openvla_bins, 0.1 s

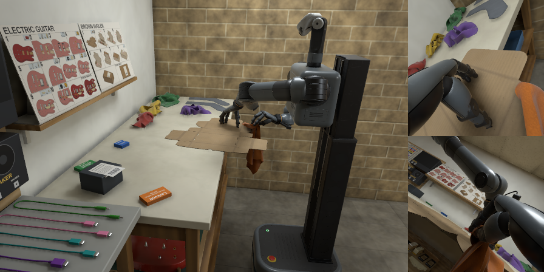R 303 -70 1787, -85 53 2, -49 -77 -41, 0, tips 9 46 121, 24 48 124, 6 56 127, -13 47 121. L 168 -78 1864, -1 93 35, 69 27 -67, 90, tips 16 6 123, 28 -99 125, 6 -102 125, -17 -99 121. Base. Camera 1465, 2 -93 -37

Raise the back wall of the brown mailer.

129 125 132 128 128 127 1 128 128 128 128 128 128 128 128 128 128 128 128 128 128 128 128 128 128 246 128 128 128 128 128 128 128 129 128 128 128 128 128 128 128
